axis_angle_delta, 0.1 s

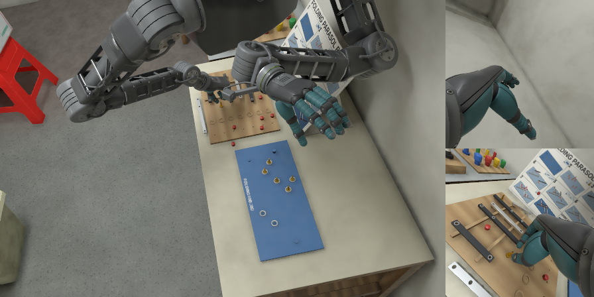R -117 -43 55, 0 0 -100, 18 98 0, 6, tips 15 31 125, 15 62 126, 6 43 74, -10 40 66. L 446 -154 505, 84 0 -55, -55 0 -84, 96, tips 15 12 123, 21 -106 124, 4 -106 125, -13 -107 122. Base. Camera 702 -471 1048, -52 25 -82, 57 82 -11

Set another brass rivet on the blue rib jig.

right position: -0.1 0.1 -0.3; gripper: 0.6; thumb: 0.0 0.0 0.0; index: 0.0 0.1 0.0; middle: 0.0 0.0 -0.1; ring: 0.0 0.0 -0.1
base: 0.0 0.0 0.0
